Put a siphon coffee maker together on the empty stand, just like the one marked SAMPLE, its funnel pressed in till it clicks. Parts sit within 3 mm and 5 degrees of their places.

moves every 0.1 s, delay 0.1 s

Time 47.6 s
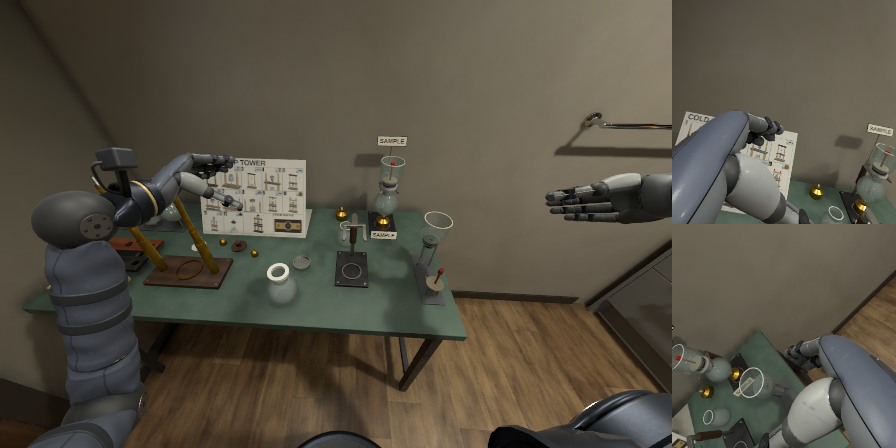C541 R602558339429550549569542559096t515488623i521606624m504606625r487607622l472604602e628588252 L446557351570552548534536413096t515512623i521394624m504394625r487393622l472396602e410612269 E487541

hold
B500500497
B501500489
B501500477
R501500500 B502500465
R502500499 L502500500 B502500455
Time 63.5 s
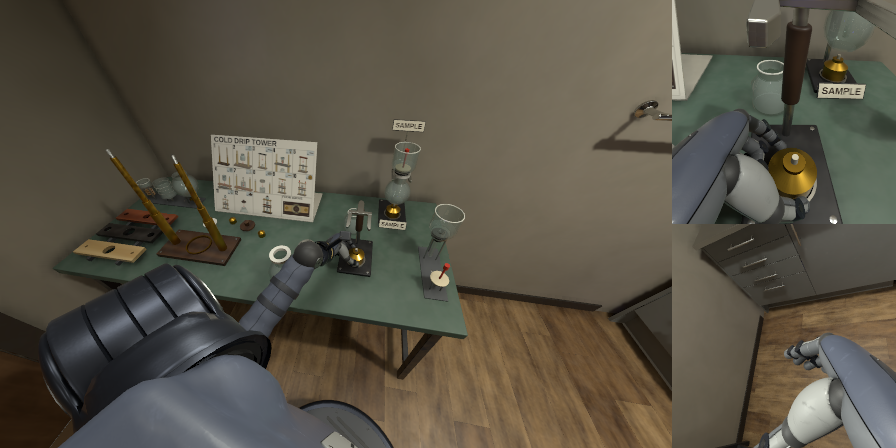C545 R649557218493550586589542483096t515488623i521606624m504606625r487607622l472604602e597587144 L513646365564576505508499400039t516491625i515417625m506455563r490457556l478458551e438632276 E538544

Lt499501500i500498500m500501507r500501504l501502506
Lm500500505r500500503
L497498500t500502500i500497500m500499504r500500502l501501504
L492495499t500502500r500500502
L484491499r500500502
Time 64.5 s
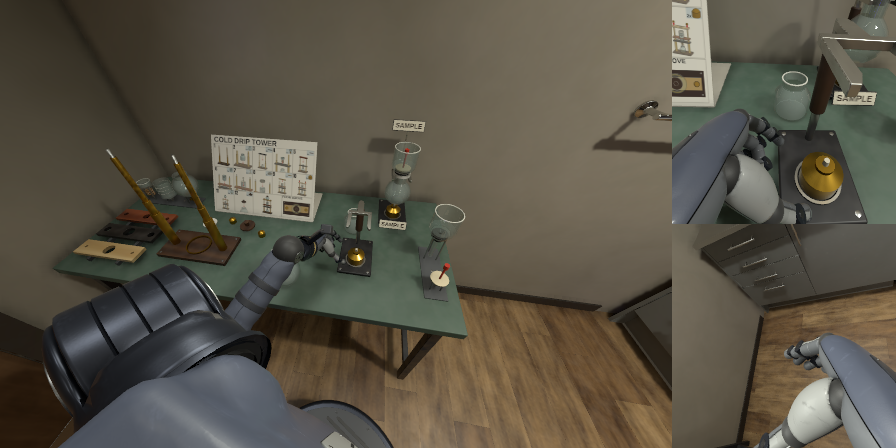C545 R649557218493550586589542483096t515488623i521606624m504606625r487607622l472604602e597587144 L501638364564576505509500400048t515496625i515410625m506456574r490460565l479461559e427629275 E538544

L491494499
hold
L499500500
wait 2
R500498500 L500499500
R500495500e500495500 L500495500e499494501
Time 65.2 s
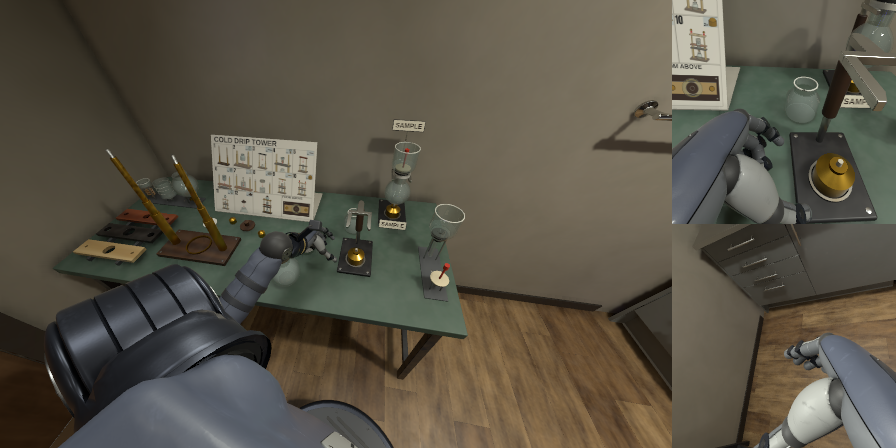C545 R649557218493550586589542483096t515488623i521606624m504606625r487607622l472604602e597587144 L496635364564576505508499400048t515497625i515410625m506456574r490460566l479461559e423627275 E538544

R500489500e500489500 L500489500e499488500
R500483500e499483500 L500483500e499482500
R499479500e500479500 L500479500e500479500
R500474500e502476500 L500474500e500478502
R500473500e503475500 L500473500e500479502
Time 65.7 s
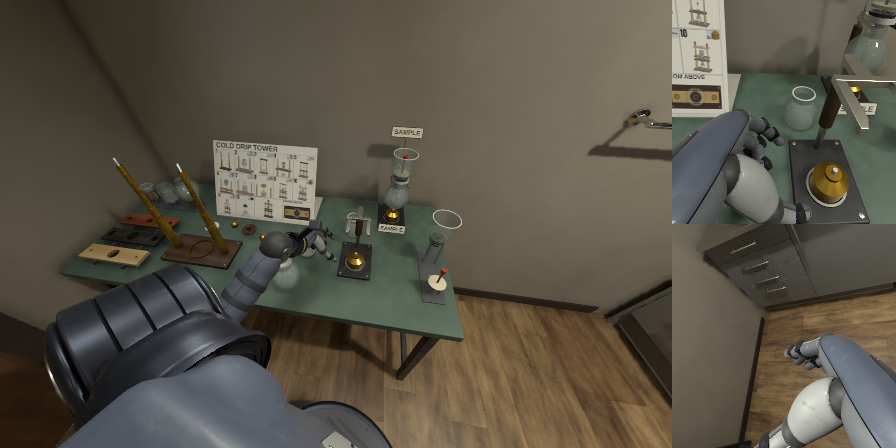C545 R649556219493550586589542483096t515488623i521606624m504606625r487607622l472604602e598585144 L496635364564576505508500400048t515497625i515410625m506456574r490460566l479461559e423626275 E538544

R500476500e501477500 L500477500e500479501
R500479500e500479500 L500479500e500479500
R500480500e500480500 L500479500e500479500
R500479500e500480500 L500479500e500479500
R500478500e500479500 L500479500e500479500
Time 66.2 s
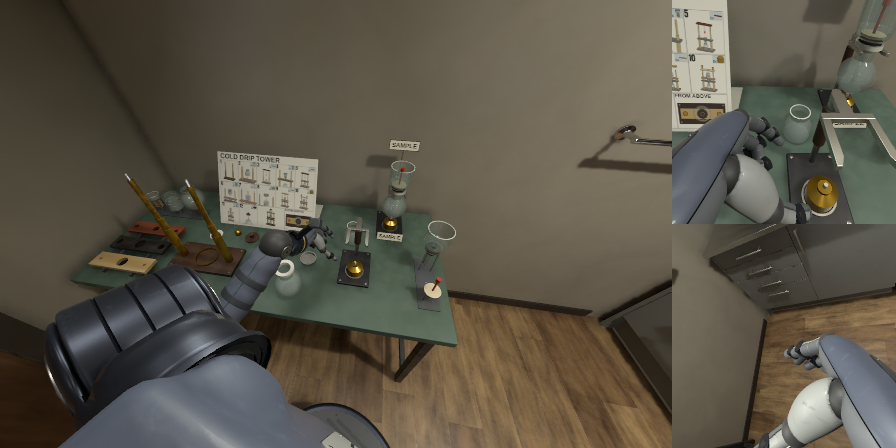C545 R649555218493550586589542483096t515488623i521606624m504606625r487607622l472604602e598584144 L496633364564576505508499400048t515497625i515410625m506456574r490460566l479461559e423626276 E538544

R500480500e499480500 L500480500e500479499
R500479500e500479500 L499479500e500479500
R500480500e500480500 L500480500e500480499
R500479500e500479500 L500479500e500480500
R500480500e499480500 L500480500e500480499
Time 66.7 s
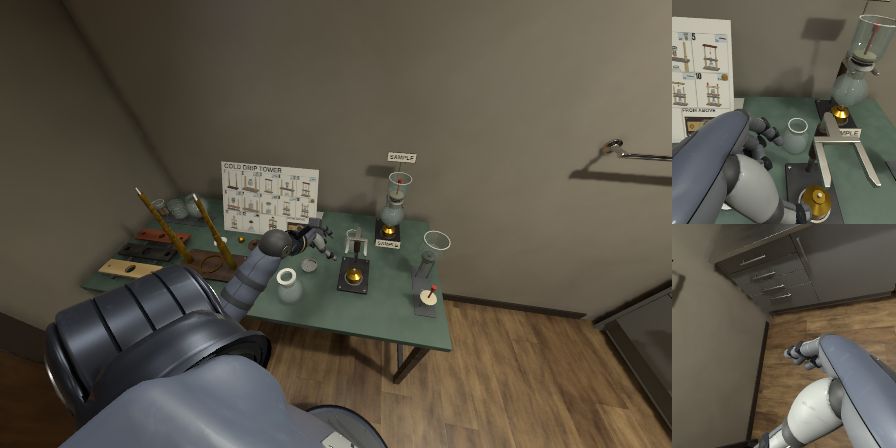C545 R649555218493550586589542483096t515488623i521606624m504606625r487607622l472604602e598584144 L496634364564576505508499400048t515497625i515410625m506456574r490460566l479461559e423626276 E538544

R500479500e500479500 L500479500e500479500
R499480500e500480500 L500480500e500479500
R499480500e499480500 L500480500e500479499
R500482500e498481500 L500483500e500479498
R500486500e497484499 L500487500e500480497
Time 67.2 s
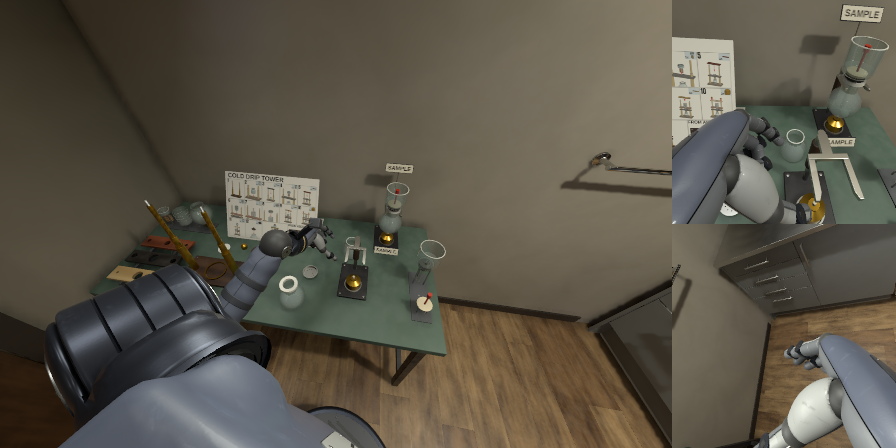C545 R649555218493550586589542483096t515488623i521606624m504606625r487607622l472604602e598586144 L496634364564576505508500400048t515497625i515410625m506456574r490460566l479461559e423627276 E538544

R500492500e498491500 L500492500e500488498
hold
hold
hold
hold
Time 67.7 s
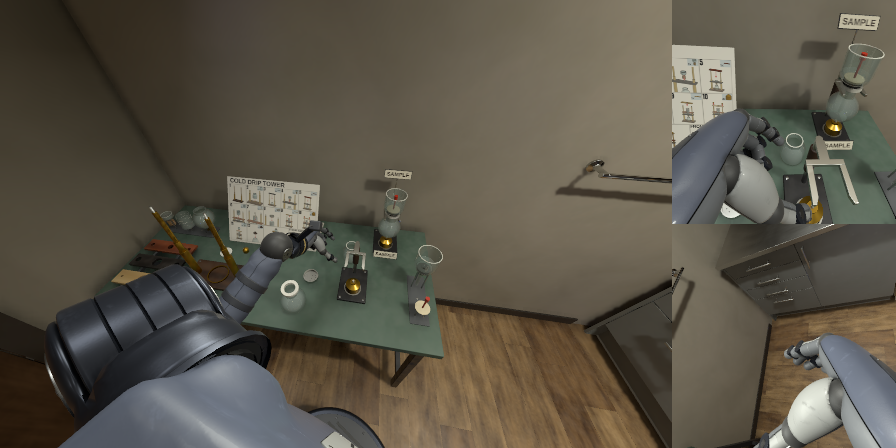C545 R649557218493550586589542483096t515488623i521606624m504606625r487607622l472604602e597587144 L496636364564576505508499400048t515497625i515410625m506456574r490460566l479461559e423627275 E538544

hold
B500500501
B500500507
B500500518
B500500530
R499500502 L498500501 B500500540
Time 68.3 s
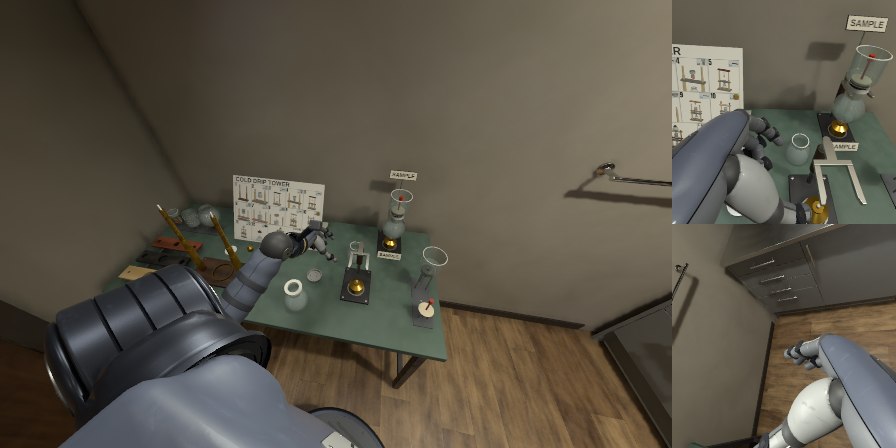C545 R649557218493550586589542483096t515488623i521606624m504606625r487607622l472604602e596587143 L496635364564576505508500400048t515497625i515410625m506456574r490460566l479461559e424627276 E538544

B500500549
B500500557
R500500501 L499500500 B500500564
B500500569
R500499501 B500500574
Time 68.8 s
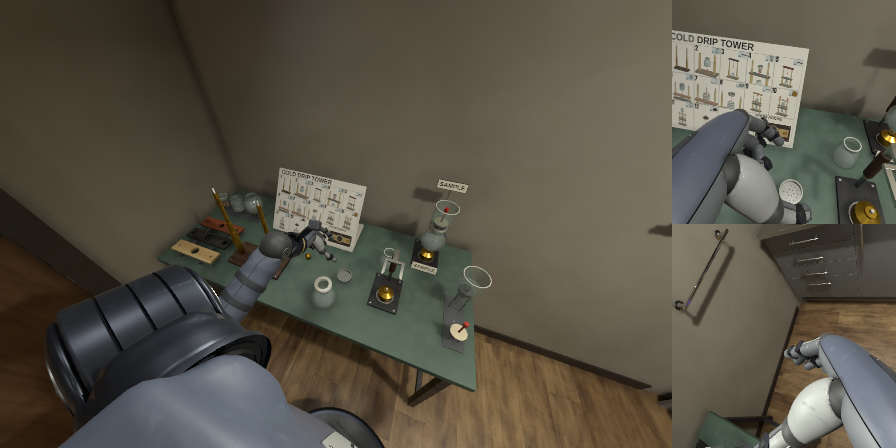C545 R649557219493550586589542483096t515488623i521606624m504606625r487607622l472604602e595587141 L496635364564576505508499400048t515497625i515410625m506456574r490460566l479461559e424627277 E538544

B500500578
L499500500 B500500580
B500500580
B500500578
B500500575
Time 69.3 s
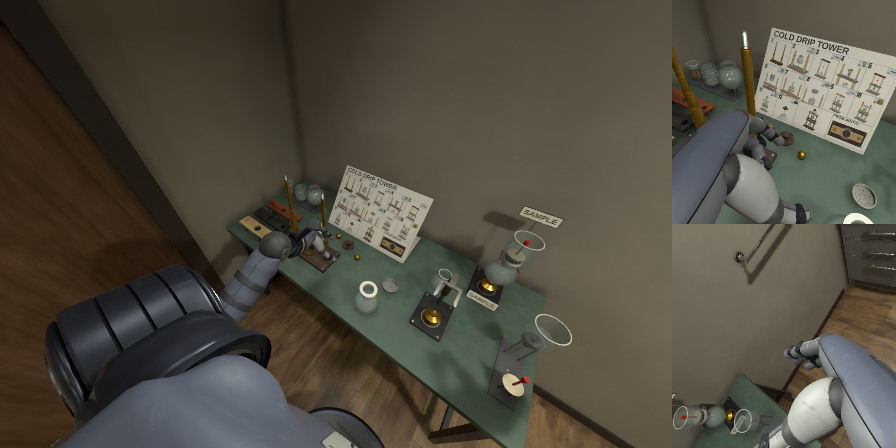C545 R649557219493550586589542483096t515488623i521606624m504606625r487607622l472604602e595586141 L495635364564576505508499400048t515497625i515410625m506456574r490460566l479461559e424627277 E538544

B500500571
B500500566
B500500559
B500500551
R500500499 L501499500 B500500542
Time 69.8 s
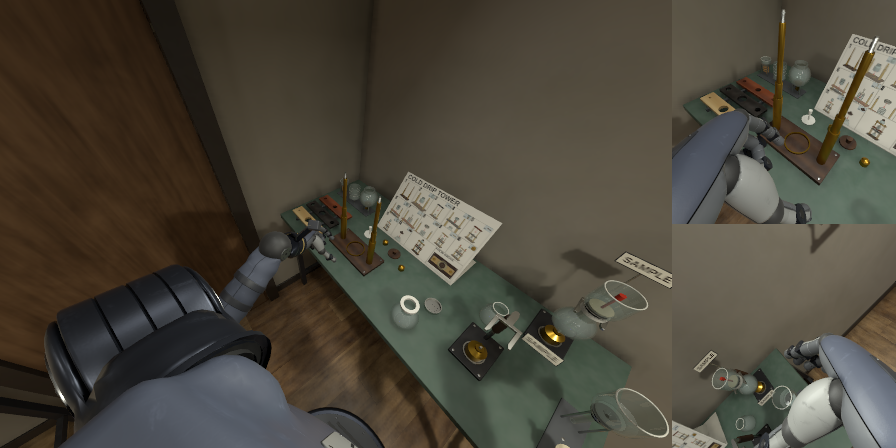C545 R649557219493550586589542483096t515488623i521606624m504606625r487607622l472604602e596586142 L496635364564576505508499400048t515497625i515410625m506456574r490460566l479461559e424627276 E538544

B500500532
L501500499 B500500522
R500500498 L501500499 B500500511
L501500500
hold
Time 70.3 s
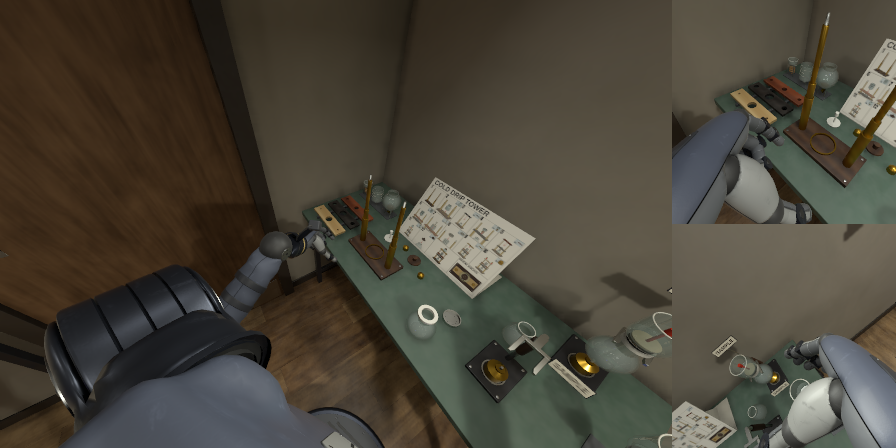C545 R649557219493550586589542483096t515488623i521606624m504606625r487607622l472604602e598587144 L496635364564576505508499400048t515497625i515410625m506456574r490460566l479461559e423627274 E538544

hold
L500500500
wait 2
E498500
E483502
E456505
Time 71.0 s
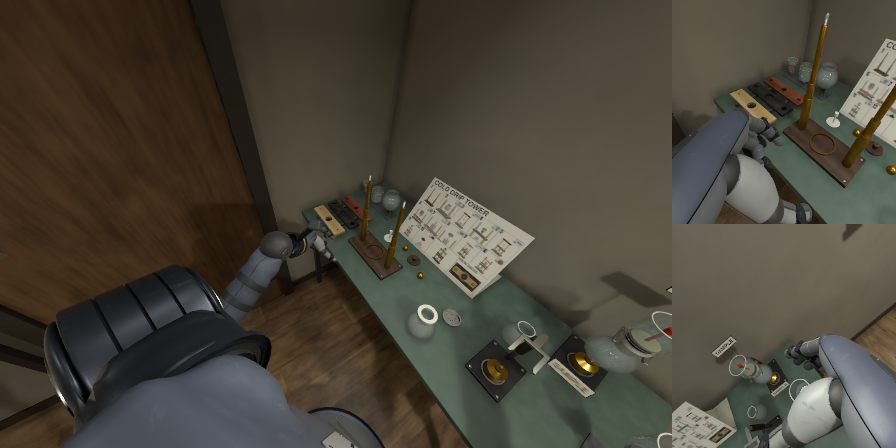C545 R649557219493550586589542483096t515488623i521606624m504606625r487607622l472604602e598587144 L496635364564576505509499400048t515497625i515410625m506456574r490460566l479461559e423627275 E538544

E422509
E391513
E367516
E353517
E350517
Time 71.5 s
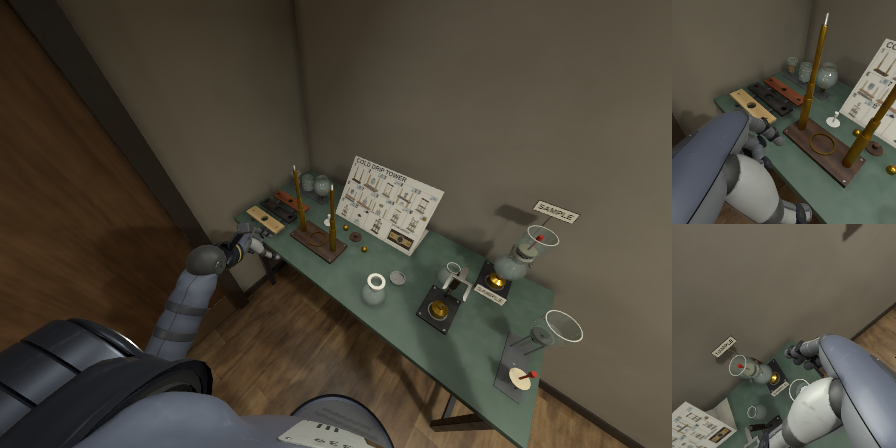C548 R640556282458550576588542521096t515488623i521606624m504606625r487607622l472604602e624586193 L441634351557576531549499413048t515497625i515410625m506456574r490460566l479461559e411626240 E514547

E359516
E378514
E406511
E441507
hold
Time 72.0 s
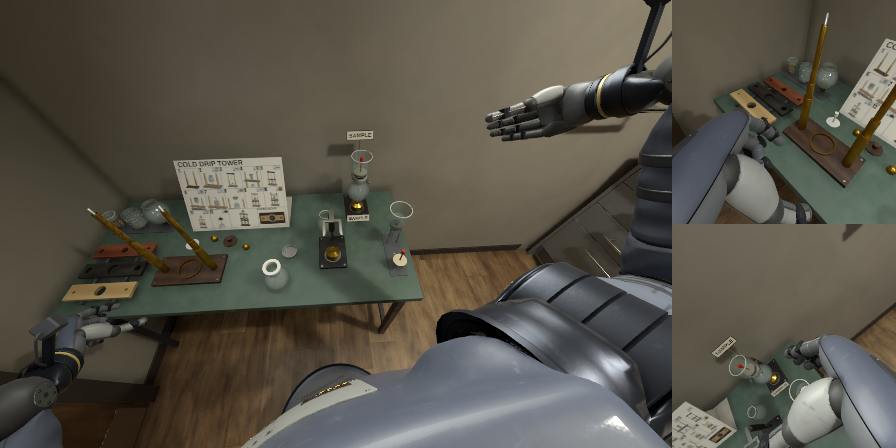C553 R566554366418550526550542576096t515488623i521606624m504606625r487607622l472604602e616584291 L374633280520576561595499470048t515497625i515410625m506456574r490460566l479461559e429625179 E470552

hold
hold
hold
hold
hold
R494505500501498500500
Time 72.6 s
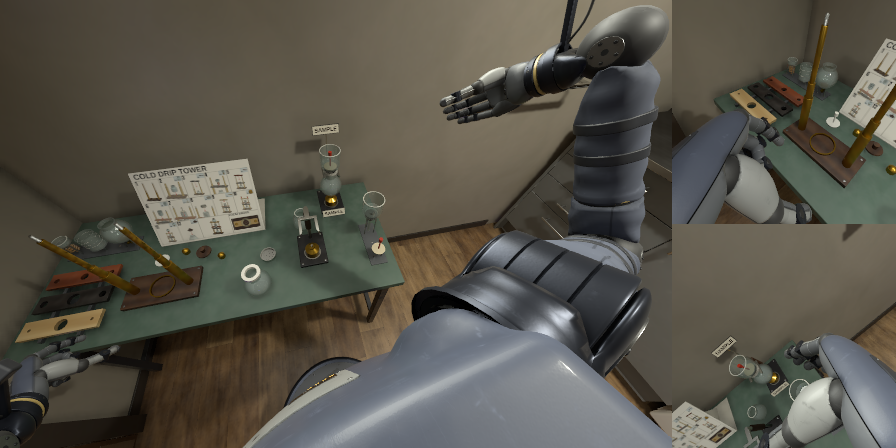C553 R557554371416550520544542579096t515488623i521606624m504606625r487607622l472604602e611584298 L371633272516576563597499477048t515497625i515410625m506456574r490460566l479461559e432625174 E467553

R486510500502496500500
R475517500503494499500
R467523499504492499500
R461528498504491499500
R458530497505490499500
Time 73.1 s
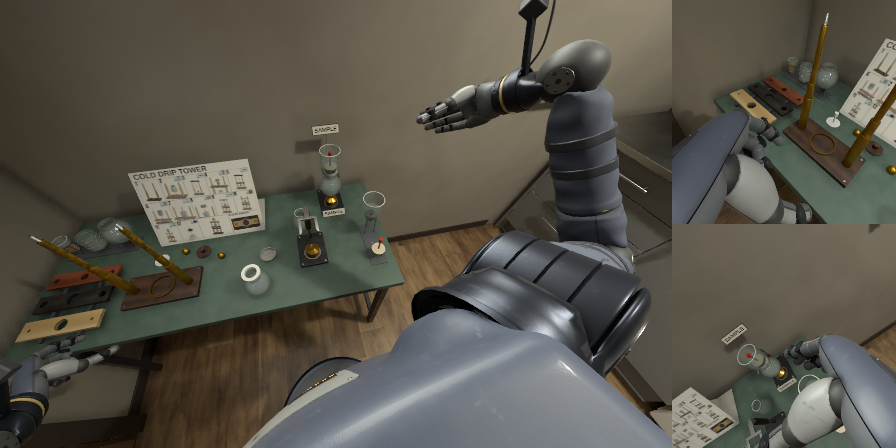C553 R545563370415551514536537586096t515488623i521606624m504606625r487607622l472604602e610587297 L371633272515576563597500477048t515497625i515410625m506456574r490460566l479461559e432625174 E467553

R457531495505490499500
R458532493504491500500
R458532492504491500500e499503498
R458531491505491499500
R459531490504492499500
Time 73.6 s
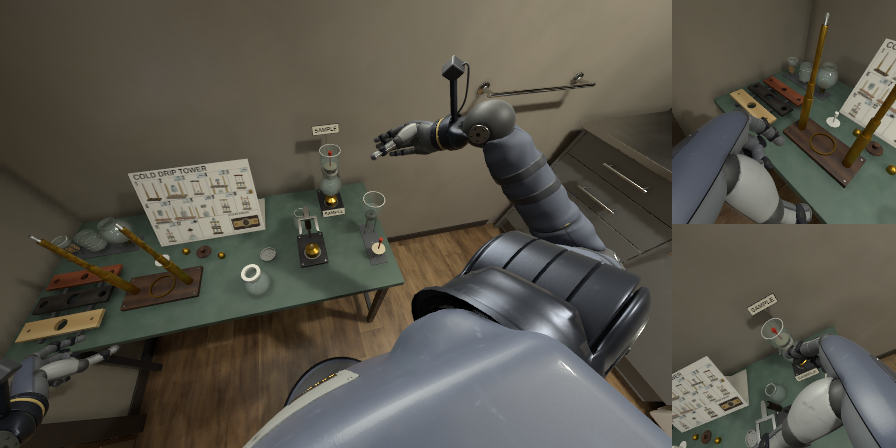C553 R519582366414551502519528594096t515488623i521606624m504606625r487607622l472604602e609591295 L371633272515576563597500477048t515497625i515410625m506456574r490460566l479461559e432625174 E467553

R459531488504492499500
R459532487504492499500
R459531486504493500500
R460531485503494500500
R462530485503494500500
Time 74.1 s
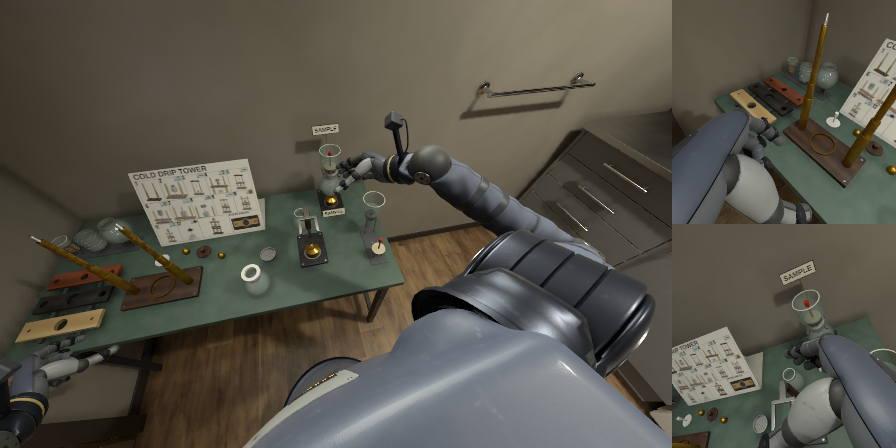C553 R497599358415552493505522597096t515488623i521606624m504606625r487607622l472604602e604595300 L371632272515576563597500477048t515497625i515410625m506456574r490460566l479461559e432625174 E467553

R468525487503495499500
R474520488502496499500
R480516491501497500500
R484514492501498500500
R480518490502497500500
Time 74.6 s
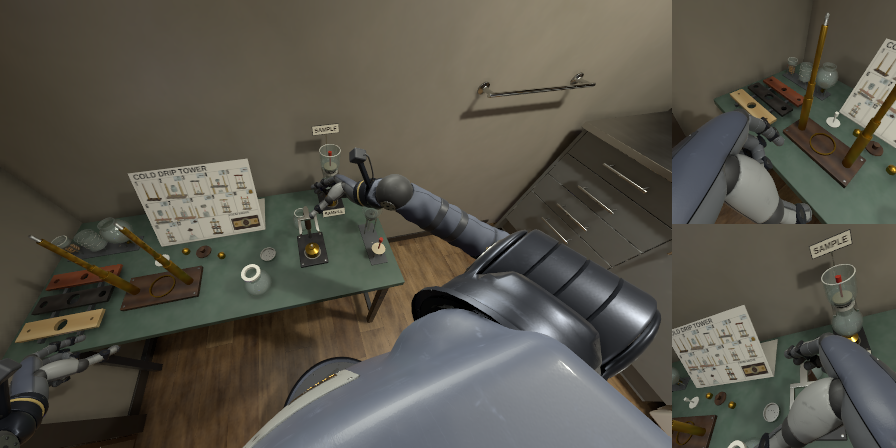C553 R484609353416553489498518598096t515488623i521606624m504606625r487607622l472604602e596603301 L371633272515576563597499477048t515497625i515410625m506456574r490460566l479461559e432625174 E467553

R473523487502496499500
R466528485503495499500
R464532483503494499500
R463534483503493499500
R464535484504493499500
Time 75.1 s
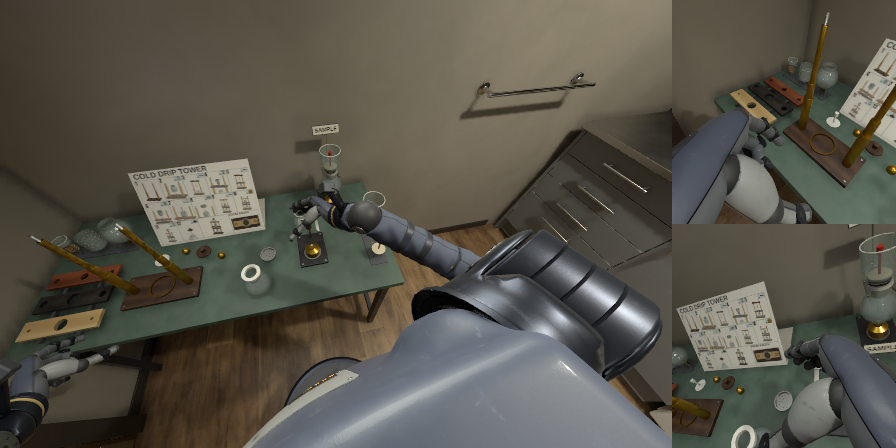C553 R468623345418555483489514598096t515488623i521606624m504606625r487607622l472604602e583615298 L371633272515576563597499477048t515497625i515410625m506456574r490460566l479461559e432625174 E467553

R466537485504492499500e476514495
R467538486505492499500e477511498
R468540488505492498500
R470541489505491498500
R474539492505491498500
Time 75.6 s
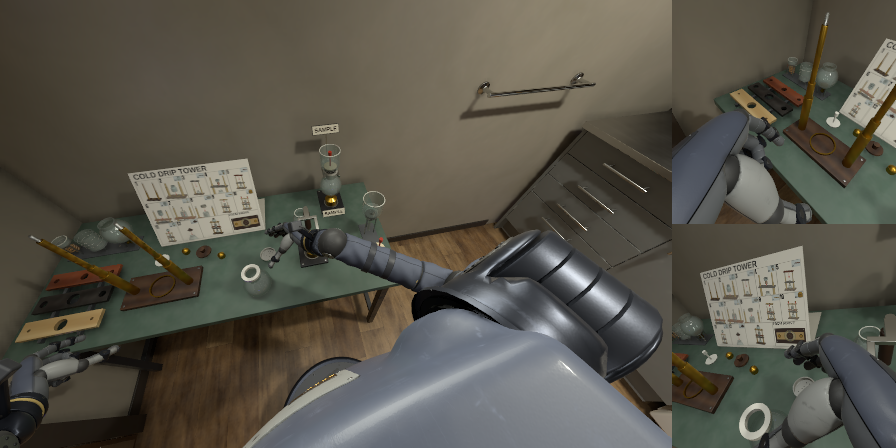C553 R448646336424560475472505596096t515488623i521606624m504606625r487607622l472604602e567623297 L371632272515576563597499477048t515497625i515410625m506456574r490460566l479461559e432625174 E467553

R479536494505492498500
R486527497504494499500
R492518499502496499500
R497508500501498499500
R500502500
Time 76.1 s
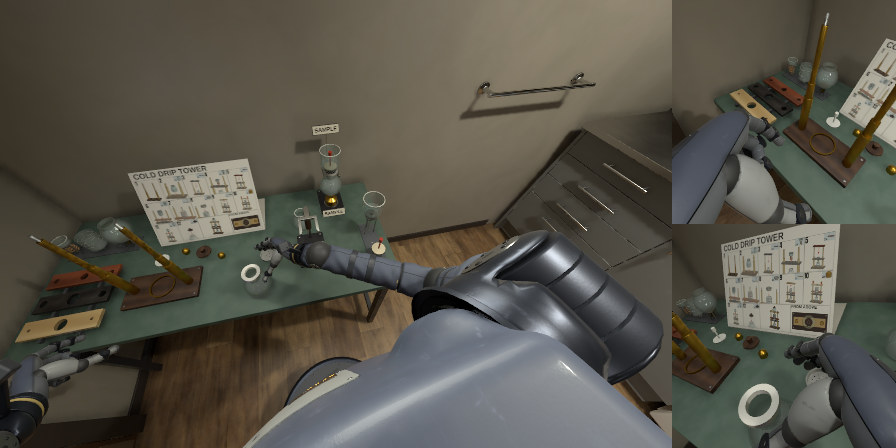C553 R441659334428563471463500593096t515488623i521606624m504606625r487607622l472604602e561624299 L371632272516576563597499477048t515497625i515410625m506456574r490460566l479461559e432625174 E467553

hold
hold
R498505500
R495513498
R491521496
R489528495
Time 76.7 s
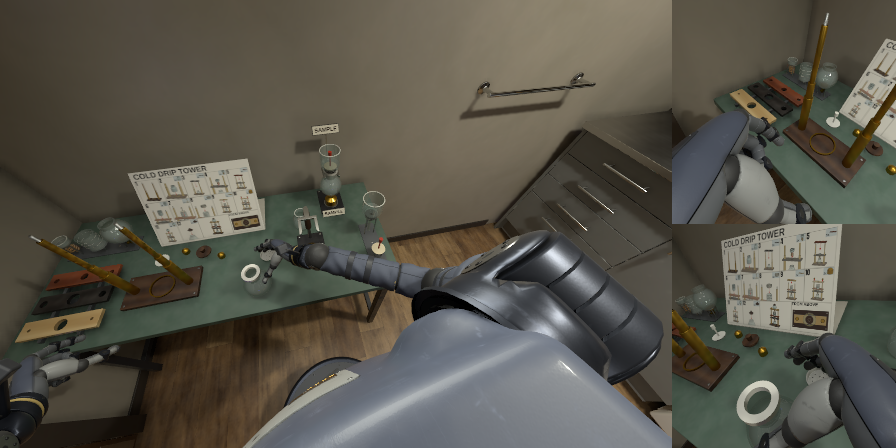C553 R440662334428563471462500593096t515488623i521606624m504606625r487607622l472604602e559624299 L371632272516576563597500477048t515497625i515410625m506456574r490460566l479461559e432625174 E467553

R487535495
R486539494
R486536494
R488530495
R492521496
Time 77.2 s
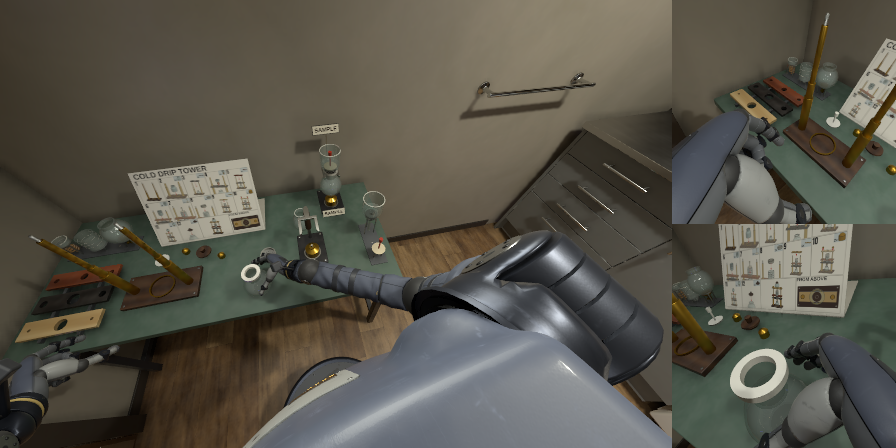C553 R433680331428563471462500593096t515488623i521606624m504606625r487607622l472604602e548627295 L371632272515576563597500477048t515497625i515410625m506456574r490460566l479461559e432625174 E467553

R495513497
R498506499
hold
hold
Rt500504501i500496501m500496500r500496500l500497502
Rm500495500r500495500
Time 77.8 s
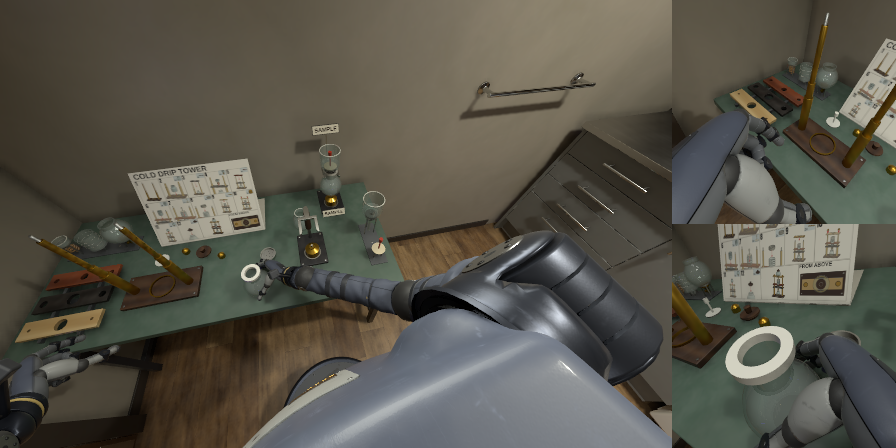C553 R430687330428563471462500593096t515488623i521606624m504606625r487607622l472604602e543628293 L371632272516576563597499477048t515497625i515410625m506456574r490460566l479461559e432625174 E467553

Ri500495501m500495500r500495500l500497502
Rt500507500i500494500m500495500r500495500l500496502
Rt500506500m500495500r500495500
R500500500t500504500i500496500m500499500r500495500l500497502
Rt500512502i500496501m500497500r500496500l500497502
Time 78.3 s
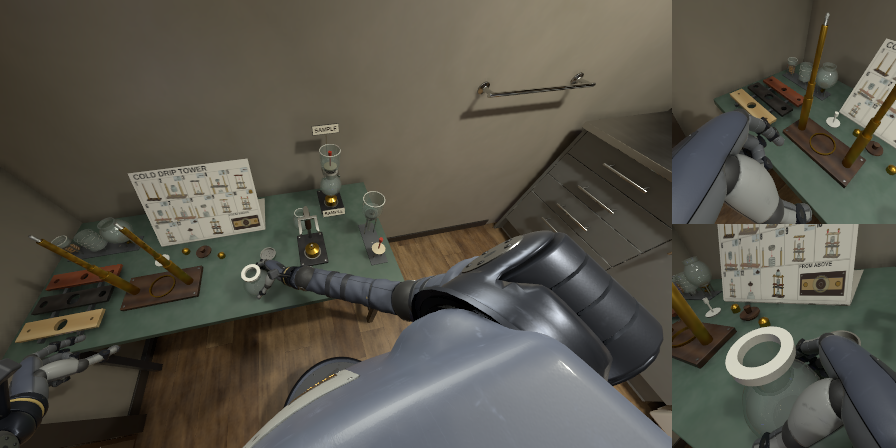C553 R430687330428563471463500593090t515494624i521598625m504600625r488599622l472599605e543628293 L371632272516576563597499477048t515497625i515410625m506456574r490460566l479461559e432625174 E467553

Rt501525503i499489503m500493501
Rt501536501i499483502m500490500
Rt501533501m500489501r500495501
Ri499481501m501488500
hold
Rt500533499
R500499500r501496500
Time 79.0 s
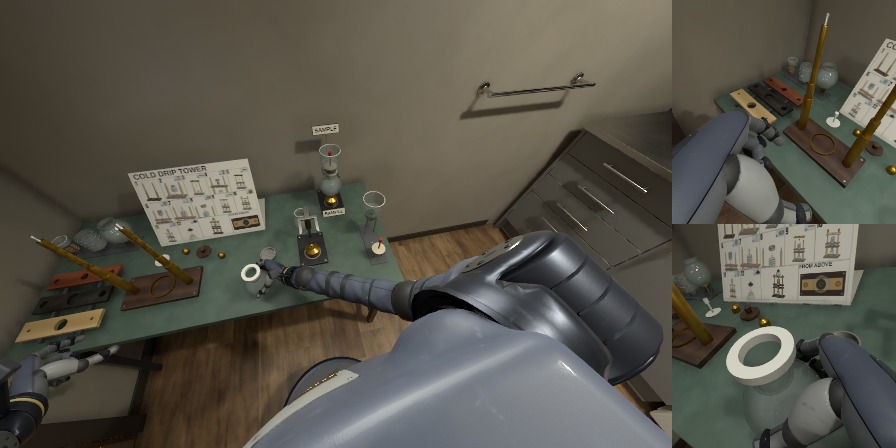C553 R430687330428563471463500593086t516497625i521597626m504600625r487596622l472595607e543628293 L371632272516576563597499477048t515497625i515410625m506456574r490460566l479461559e432625174 E467553

R500493500
R501484500500501500500
R504473500500504501500e511503488
R508466499500507501500
R513465499500511500500
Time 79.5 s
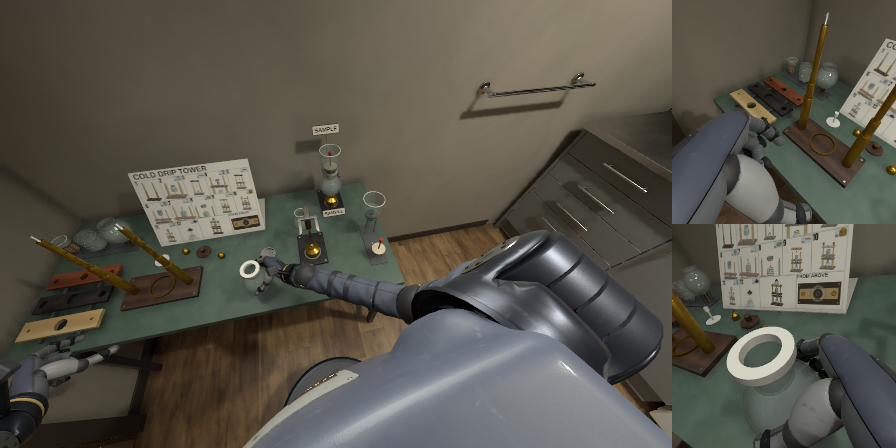C553 R432677330426563475468500595086t516498625i521597626m504600625r487596622l472595607e547630288 L371633271516576563597499476048t515497625i515410625m506456574r490460566l479461559e432625174 E467553

R518469500500515500500
R525474501500518500500t499532500r501495500
R531478502500518500500e506502451
R535485503500516500500e514499466
R535490503500514501500e518497478
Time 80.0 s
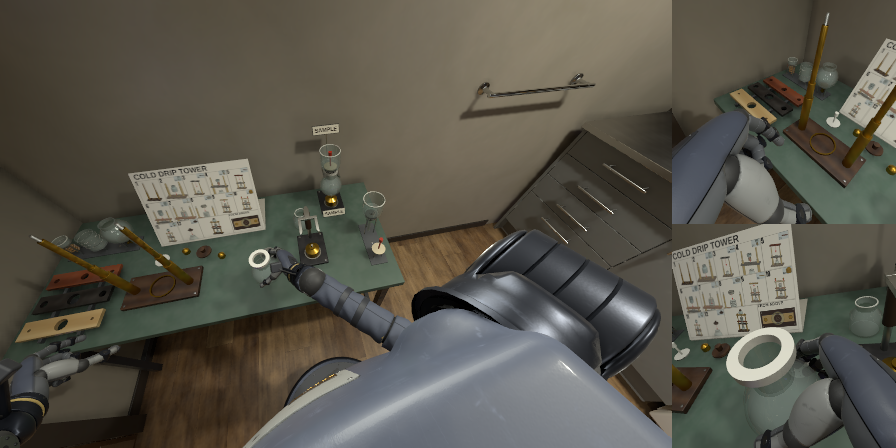C553 R444664332423563496495500600086t514497625i521596626m504600625r487596621l472595607e550632267 L371633272516576563597499476048t515497625i515410625m506456574r490460566l479461559e433625174 E467553

R528495503500511500500e517497487
R521498502500508500500e515498494
R522500503500508500500t502533500i499484502r501494501e517497497
R528500506500510500500e520496497
R536501512500513500500e521495499
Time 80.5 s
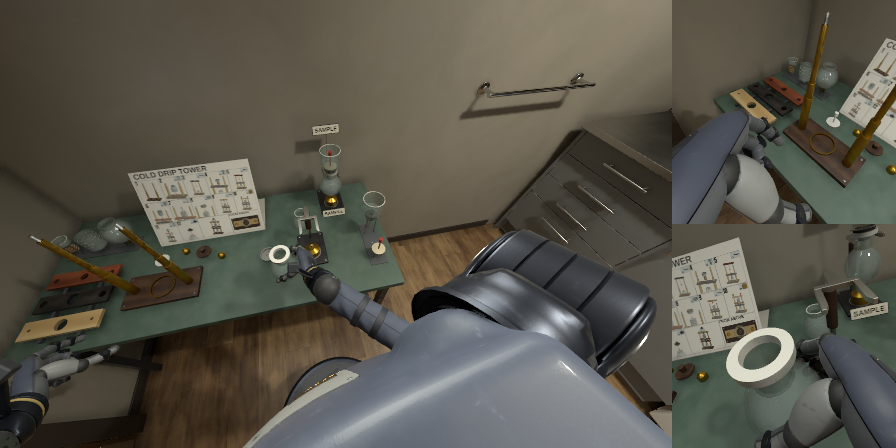C553 R459662334423563511514500599086t514497625i521596626m504600625r487596622l472595607e559631260 L371633272516576563597499477048t515497625i515410625m506456574r490460566l479461559e433625174 E467553

R540503518500516500500e521495503
R536504523501516500500t502533500r501495500e514496505
R528504523501514500500e503499500
R519504518500511500500e498501498
R512503512500507500500e500501503
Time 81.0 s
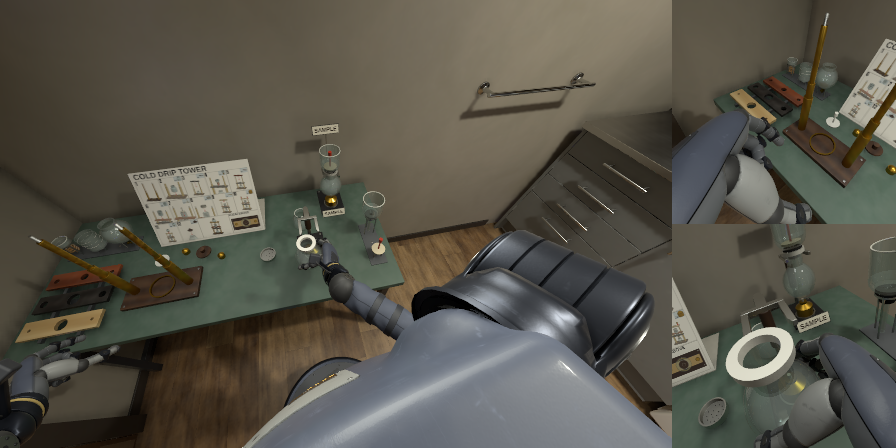C553 R477664345429563531540500592086t515497625i521597626m504600625r488596622l472595607e567629260 L371633271516576563597500477048t515497625i515410625m506456574r490460566l479461559e432624174 E467553

R506501507e501500505
R502500502500501500500e500500502
hold
hold
hold
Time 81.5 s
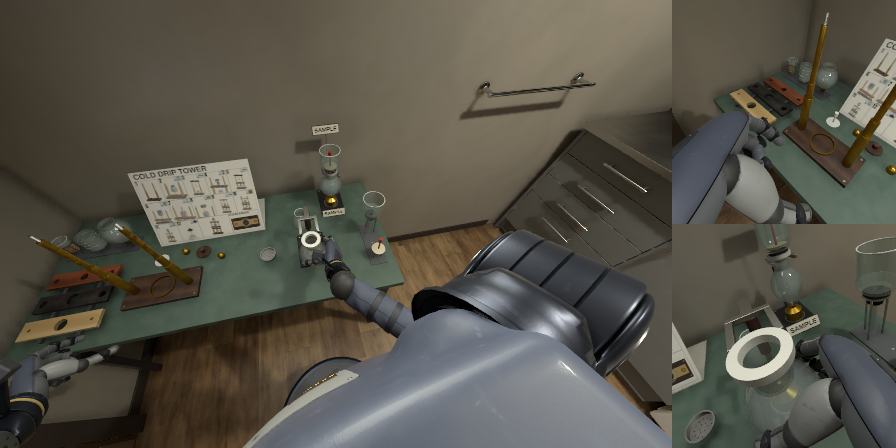C553 R480665348430563534544500590086t515497625i521597626m504600625r488596622l472595607e567629261 L371632272516576563597499477048t515497625i515410625m506456574r490460566l479461559e432625174 E467553

hold
R498499506
R496498513499500501500
R496499517
R496500518500500501500
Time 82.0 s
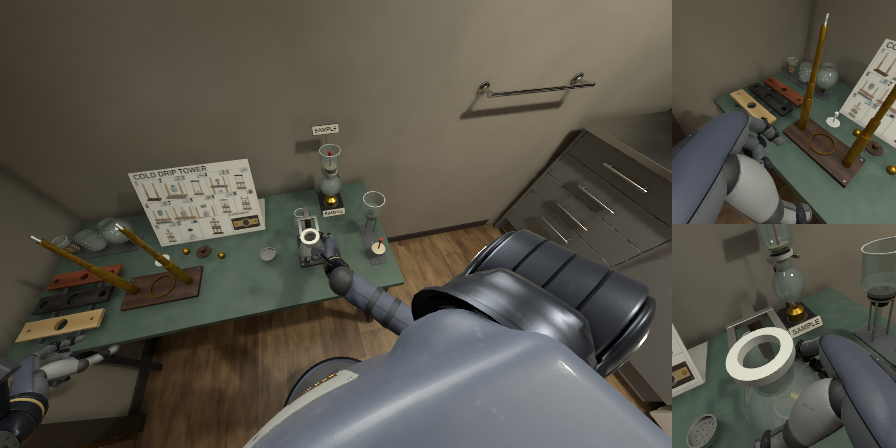C553 R478664351430562534544501590086t515497625i521597626m504600625r488596622l472595607e566629264 L371632272516576563597500477048t515497625i515410625m506456574r490460566l479461559e432625174 E467553

R496499519
R497499518
R497499518e496500518
R496500518e496500518
R497502514
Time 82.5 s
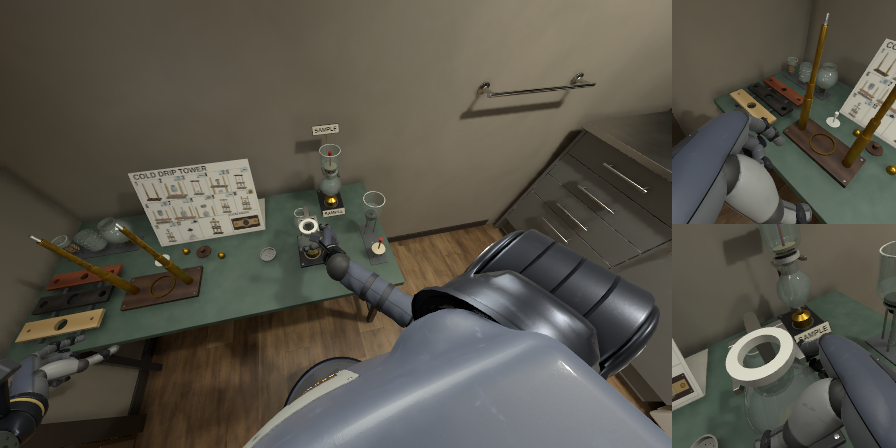C553 R476664361429562534544501590086t515497625i521597626m504600625r488596622l472595607e563630272 L371632272516576563597500477048t515497625i515410625m506456574r490460566l479461559e432625174 E467553

R498504509
hold
R500500501
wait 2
Rt501516502i499492501m500494501r500497500
Rt499500500i500499500m500499500r500500501
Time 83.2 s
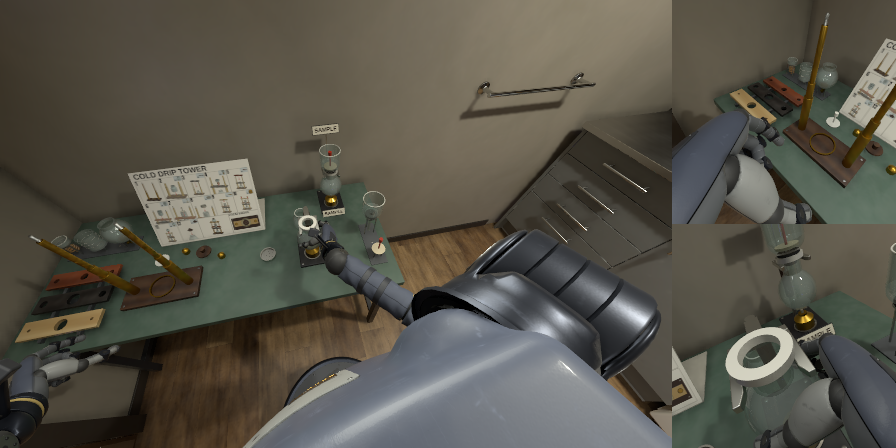C553 R475665365429562534544501590089t515495624i521597626m504600625r487596622l472595607e561630276 L371632272516576563597499477048t515497625i515410625m506456574r490460566l479461559e432625174 E467553

Rt500499500i500502500m500502500r500502500l500501499
Rt500498500i500502500m500503500r500503500l500503499
Rt500498500m500504500r500504500l500504498
Rt500494499i500505499m500505500r500509500l500505498
Ri500506499r500507500l500509495
Rr500505500l500506496
Rl500503498
hold
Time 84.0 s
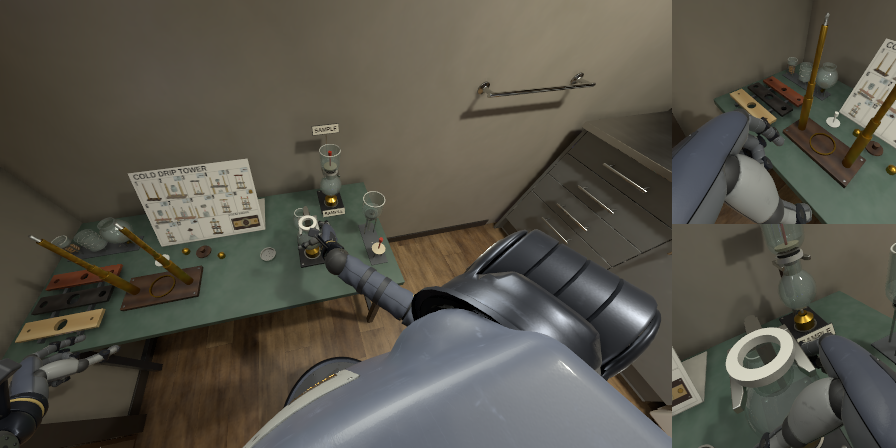C553 R475665365429562534544501590096t515488623i522604625m504607625r487606622l472605602e561630276 L371632272516576563597499477048t515497625i515410625m506456574r490460566l479461559e432625174 E467553

Ri500502499
hold
Rl500499501
Ri499504499
Ri499505498
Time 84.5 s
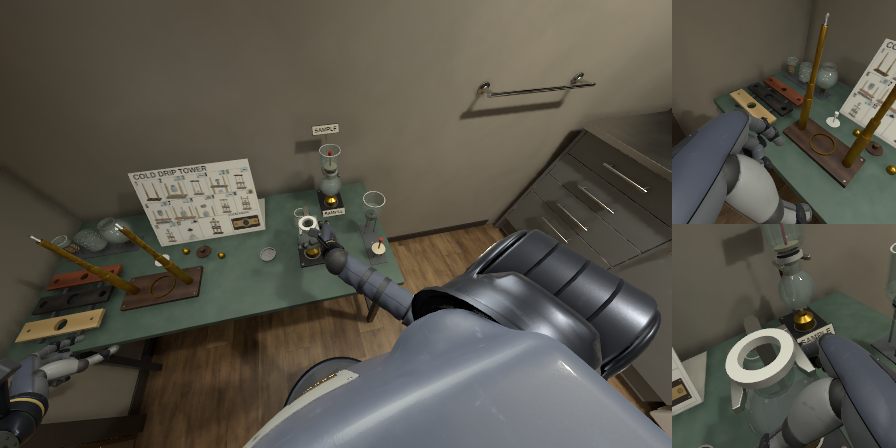C553 R475665365429562534544501590096t515488623i521602625m504607625r487607622l472605602e561630276 L371632272516576563597499477048t515497625i515410625m506456574r490460566l479461559e432625174 E467553

R504499498
R510498495i500501500
R521497490
R532495484
R540493482499500499500e540486485
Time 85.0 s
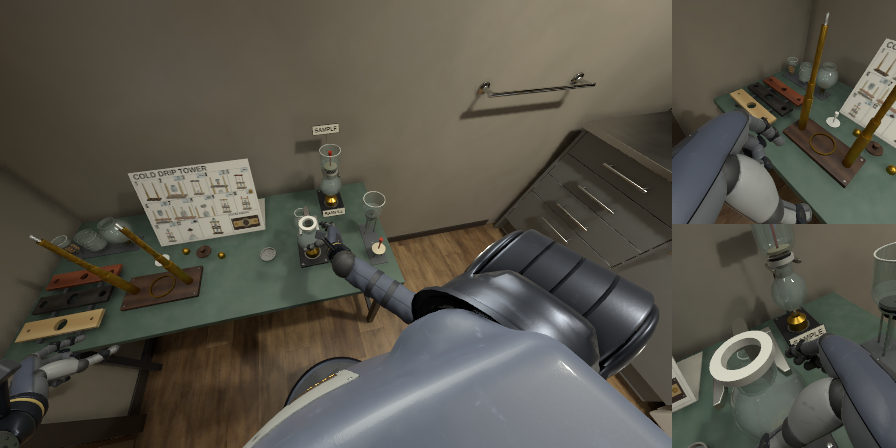C553 R482664361430562534544501590096t515488623i521606624m504607625r487607622l472604602e566629273 L371633272516576563597499477048t515497625i515410625m506456574r490460566l479461559e432625174 E467553

R544492483499500497500e544482489
R543493489497500494500
R539494498495500490500
R537494505494500486500
R538494507492500484500e530476527
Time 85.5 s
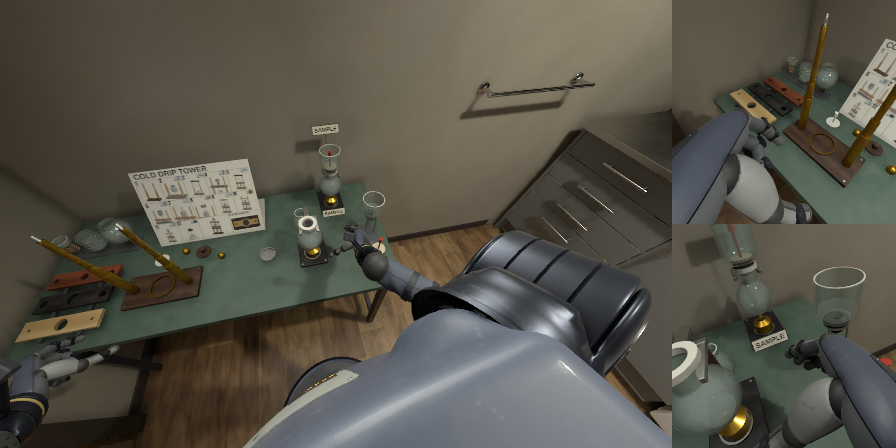C553 R507661356440574530544500590096t515488623i521606624m504607625r487607622l472604602e589618272 L371633272516576563597499476048t515497625i515410625m506456574r490460566l479461559e432625174 E467553

R539495507492500484500e529474529
R539495508492499483500e525474527
R539495508492499483500e521475524
R538494508492500483500e518475523
R537495507492500484500e515476521
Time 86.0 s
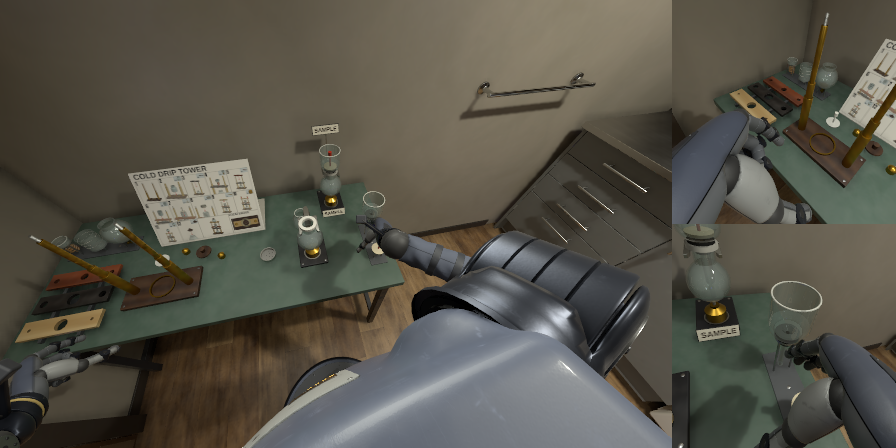C553 R529659360466592517544500590096t515488623i521606624m504607625r487607622l472604602e602604286 L371633272516576563597499477048t515497625i515410625m506456574r490460566l479461559e432625174 E467553

R534495507493500485500e512478518
R527496505494500488500t500502500i500496501m500499500r500497500l500499501e508483514
R519497504496500492500t500508502i500493502m500497500e505488510
R511499502498500495500t500504501i500497501m500496500
Rt500499500i500501500m500498500
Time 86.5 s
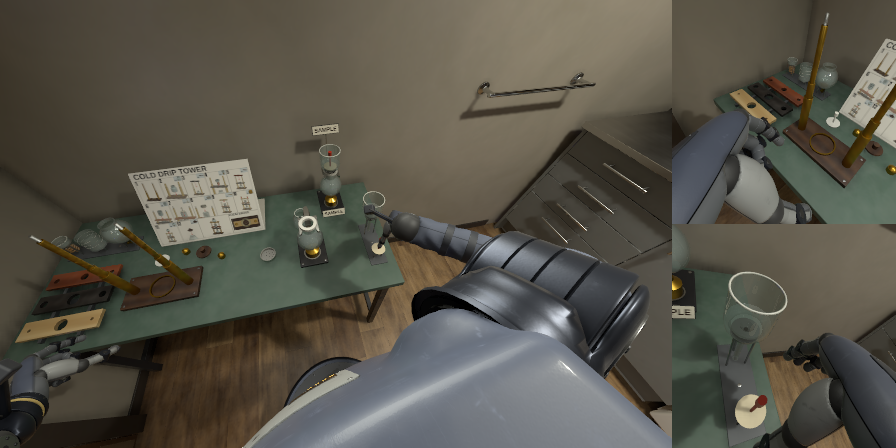C553 R542657362483598508544500590096t515492624i521601625m504605625r487604622l472603603e607596292 L371633272516576563597499477048t515497625i515410625m506456574r490460566l479461559e432625174 E467553

hold
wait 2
Rm500499500
Ri498501500m500485499r500493501l500498501
Rt500499500i496501499m501455484r500466495l502479506
Rt500498500i495502499m502447464r502440469l506449497
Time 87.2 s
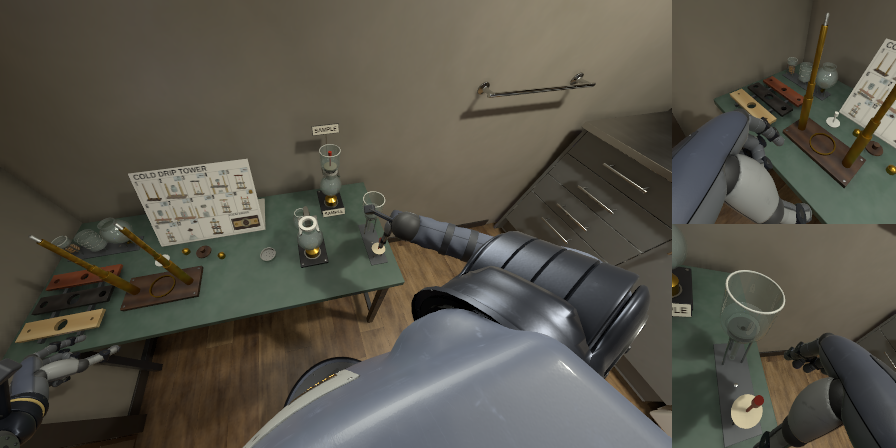C553 R543657362484598508544500590094t515490624i520603625m504595625r487600623l472601604e607596292 L371633272516576563597499477048t515497625i515410625m506456574r490460566l479461559e432625174 E467553

Rm502458453r503447450l508439471
Rm502482465r502472454l504459454
Rm501495483r501494475
Rt500499500m500499494l500500481
Rm500500498r500500498l500501494
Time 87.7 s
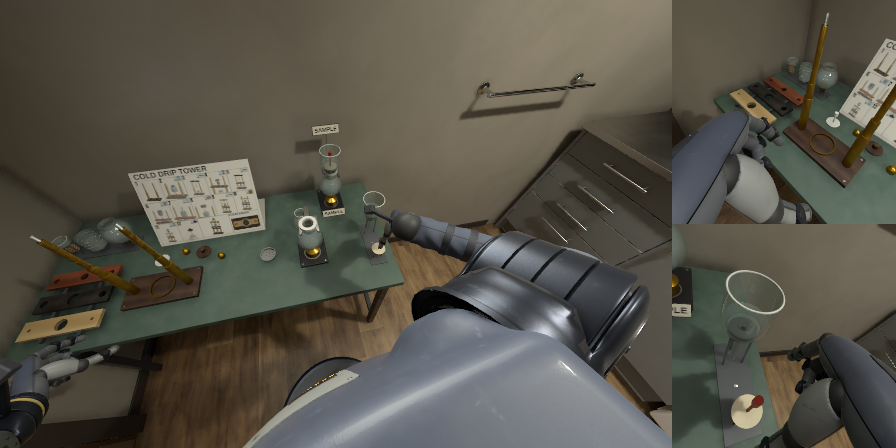C553 R543657362484598508544500590071t515488623i516605624m506544576r490540571l478539565e607596292 L371633272516576563597499477048t515497625i515410625m506456574r490460566l479461559e432625174 E467553

Rr500501496l501500496
Rr500500498
R500503500t500512502i499492502r500500497
R498509501i499489501
R496517501t500512501i500488501
